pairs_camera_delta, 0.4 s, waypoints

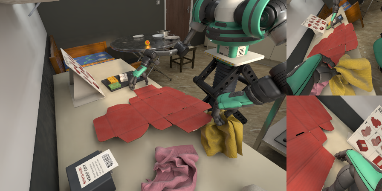R -23 -64 999, 6 85 53, -85 32 -42, 96, tips 14 -9 122, 21 106 124, 4 107 125, -13 107 122, -28 104 102. L 284 84 516, 8 83 54, 77 30 -57, 0, tips 22 -53 123, 21 -70 126, 4 -47 125, -12 -53 122, -28 -55 109. Base. Camera 1298, -8 -84 -54

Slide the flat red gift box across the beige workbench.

R: position x=+0 y=+1 z=+1 rotation rx=-0.1 ry=-0.4 rz=+0.2 thumb thumb_x=+1 thumb_y=-3 thumb_z=+1 index index_x=+0 index_y=+0 index_z=+0 middle middle_x=+0 middle_y=+0 middle_z=+0 ring ring_x=+0 ring_y=+0 ring_z=+0 | L: position x=+0 y=+0 z=-1 rotation rx=-0.1 ry=+0.0 rz=+0.0 thumb thumb_x=-4 thumb_y=-16 thumb_z=-8 index index_x=+0 index_y=+13 index_z=-4 middle middle_x=+1 middle_y=+5 middle_z=-3 ring ring_x=+0 ring_y=+1 ring_z=+0 little little_x=+0 little_y=-1 little_z=+0 | base forward=+0 left=+0 turn_left=+0.0
